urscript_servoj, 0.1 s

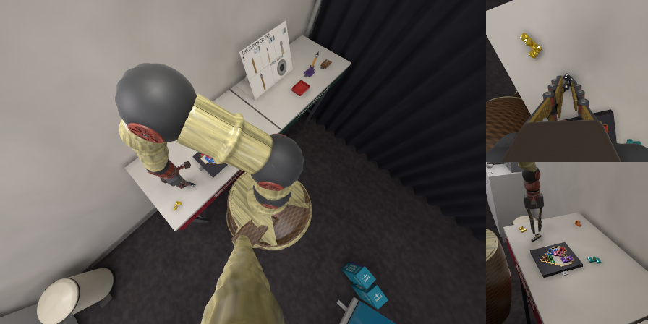R joints -33 8 40 109 0 23 -45, 387 236 53, 0 0 -100, 98 -20 0, 17. Torso joints 246. Camera 17 156 892, 27 -26 -93, -69 -73 0
servoj([-0.5840, 0.1442, 0.6945, 1.9059, -0.0025, 0.3954, -0.7845])
rq_move(222)
set_torso([0.246])

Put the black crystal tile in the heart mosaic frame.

servoj([-0.5745, 0.1570, 0.7083, 1.9052, -0.0024, 0.3704, -0.7853])
rq_move(208)
